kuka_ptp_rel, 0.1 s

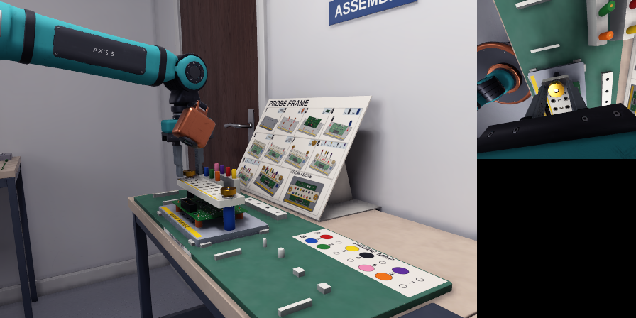R joints -8 -12 112 0 80 101, 524 64 105, 0 0 -100, 100 -4 0, 38. Camera 178 -729 265, 51 84 -16, 85 -52 -3

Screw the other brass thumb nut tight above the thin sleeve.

PTP_REL {A1 -0.15, A2 0.15, A3 -0.12, A4 -0.31, A5 0.24, A6 -11.51}
